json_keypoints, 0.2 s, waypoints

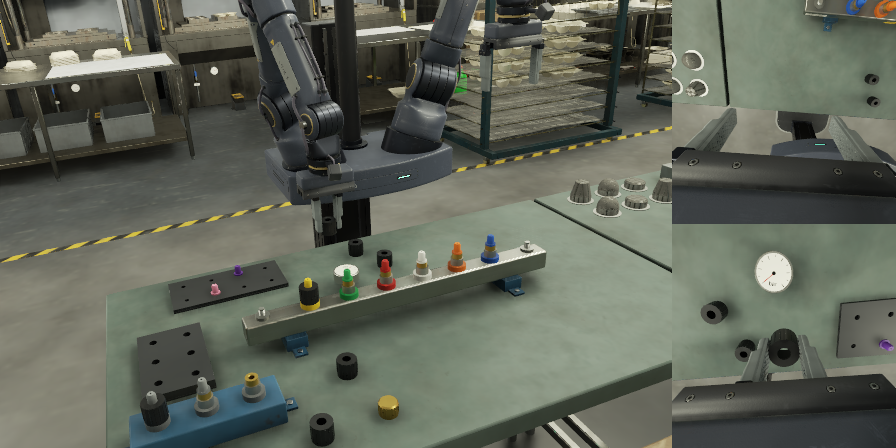R 375 -217 937, 0 -1 -100, 0 -100 1, 32. L 394 207 1185, 0 0 -100, 0 -100 0, 110. Base. Camera 1429 -552 1437, -86 29 -41, 34 94 -7
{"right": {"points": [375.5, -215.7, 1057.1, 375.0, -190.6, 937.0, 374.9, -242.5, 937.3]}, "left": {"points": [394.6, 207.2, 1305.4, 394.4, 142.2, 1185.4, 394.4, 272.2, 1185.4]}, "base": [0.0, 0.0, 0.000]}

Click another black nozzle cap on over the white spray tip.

{"right": {"points": [455.4, -171.3, 1097.2, 455.4, -150.8, 977.1, 455.5, -192.5, 977.2]}, "left": {"points": [394.8, 207.0, 1305.5, 394.7, 142.0, 1185.5, 394.7, 272.0, 1185.5]}, "base": [-0.1, 0.0, 0.000]}
